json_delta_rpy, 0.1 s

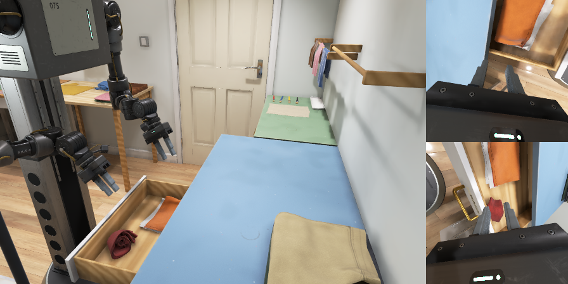R 281 -135 846, 62 1 -79, 79 2 62, 29. L 400 83 897, 52 -19 -83, -85 1 -53, 37. Base. Camera 852 -802 1410, -26 87 -42, 96 29 0

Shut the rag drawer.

{"right": {"position": {"x": -12.2, "y": -2.1, "z": -10.9}, "rotation": {"roll": 0.1, "pitch": -1.3, "yaw": 0.1}}, "left": {"position": {"x": 1.4, "y": 12.0, "z": 7.0}, "rotation": {"roll": 0.2, "pitch": -1.0, "yaw": 0.2}, "grip": 0.36}}
